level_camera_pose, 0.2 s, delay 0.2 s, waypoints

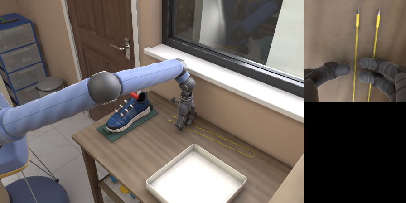R 157 947 1072, 0 100 0, 61 0 79, 18, tips 0 -21 158, 15 19 160, -15 19 160. Base. Camera 961, -1 59 81, 100 2 0
R539737518500600500561500579018t500500500i500500500m500500500 B500500500

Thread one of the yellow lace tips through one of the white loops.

R539739518500600500560499580018
